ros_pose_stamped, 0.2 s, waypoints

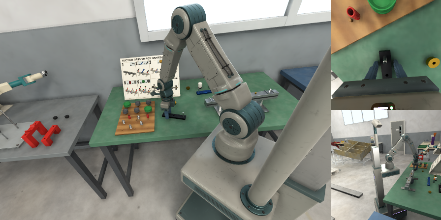R 486 -73 814, 0 0 -100, 40 -91 0, 44. Base. Camera -33 451 1451, 56 -54 -63, -74 -66 -9
pose: {position: {x: 0.4860, y: -0.0727, z: 0.8138}, orientation: {x: 0.978, y: 0.206, z: 0.001, w: 0.000}}
gripper: {position: 0.0439}
base: {forward: 0.0000, left: 0.0000, turn_left: 0.000}

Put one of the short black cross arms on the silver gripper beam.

pose: {position: {x: 0.4859, y: -0.0727, z: 0.8139}, orientation: {x: 0.978, y: 0.206, z: 0.001, w: 0.000}}
gripper: {position: 0.0039}
